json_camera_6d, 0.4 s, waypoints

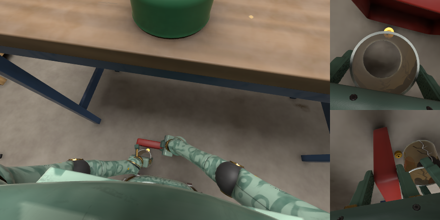R -18 227 813, -39 25 89, -17 93 -33, 39. L -142 315 842, 9 17 98, 98 14 -11, 103. Base. Head 10 69. Camera 1008, 0 -36 -93
{"right": {"position": [-0.018, 0.227, 0.813], "rotation": [0.906, 0.277, 0.320, -0.166, 0.928, -0.333], "gripper": 0.039}, "left": {"position": [-0.142, 0.315, 0.842], "rotation": [0.155, -0.975, 0.159, 0.984, 0.138, -0.111], "gripper": 0.103}, "base": [0.000, 0.000, 0.000], "head": [0.173, 1.200]}

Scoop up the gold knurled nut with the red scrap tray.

{"right": {"position": [-0.017, 0.227, 0.814], "rotation": [0.909, 0.275, 0.314, -0.166, 0.929, -0.332], "gripper": 0.026}, "left": {"position": [-0.143, 0.316, 0.845], "rotation": [0.155, -0.975, 0.159, 0.984, 0.139, -0.110], "gripper": 0.094}, "base": [0.000, 0.000, 0.000], "head": [0.172, 1.197]}
